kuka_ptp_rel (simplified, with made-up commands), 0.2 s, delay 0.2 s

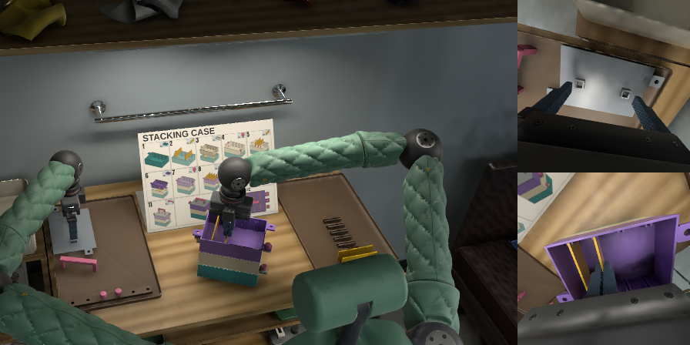R joints 114 22 -99 113 -70 82 -67, 614 81 143, 0 0 -100, -43 -90 0, 2. L joints 112 58 -115 90 101 -83 -60, 831 488 46, 0 0 -100, 100 3 0, 109. Torso joints 444. Camera -627 538 1455, 71 -30 -64, -30 -95 11

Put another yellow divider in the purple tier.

R: GRIP(15.8)
